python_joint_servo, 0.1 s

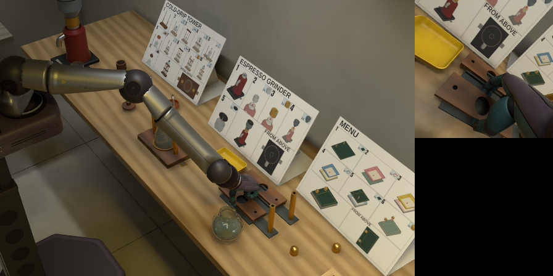R joints 39 94 -29 41 -92 -45 82, 565 -450 25, -1 0 -100, 100 0 -1, 53, tips 15 12 125, 24 80 126, 6 80 125, -10 40 60, -21 39 54. Torso joints 823. Base. Camera -268 -1391 1377, 45 61 -65, 81 -59 0
arm.servo_j([0.686, 1.641, -0.503, 0.721, -1.609, -0.779, 1.426])
arm.gripper.move(0.053)
arm.move_thumb(0.015, 0.012, 0.125)
arm.move_index(0.024, 0.080, 0.126)
arm.move_middle(0.006, 0.080, 0.125)
arm.move_ring(-0.010, 0.040, 0.060)
arm.move_little(-0.021, 0.039, 0.054)
torso.move(0.823)
base.move(0.000, 0.000, 0.000)

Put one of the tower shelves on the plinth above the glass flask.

arm.gripper.move(0.038)
arm.move_thumb(0.016, 0.033, 0.122)
arm.move_index(0.023, 0.069, 0.124)
arm.move_middle(0.006, 0.069, 0.123)
arm.move_ring(-0.010, 0.041, 0.057)
arm.move_little(-0.021, 0.040, 0.052)
